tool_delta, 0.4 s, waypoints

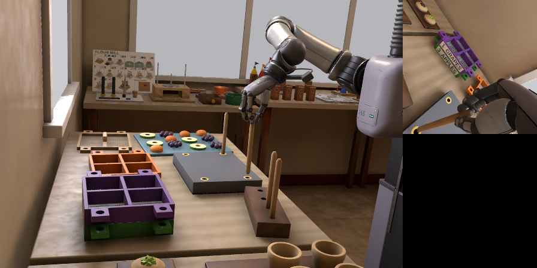R 151 224 1055, -2 100 -1, -93 -3 -38, 4, tips 13 32 104, 20 47 105, 6 49 105, -9 36 47. Base. Camera 420, 2 25 97, 100 -7 0

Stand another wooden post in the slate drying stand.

R501497506499498500496t501510497i499496499m499495498r500500500 B500500500
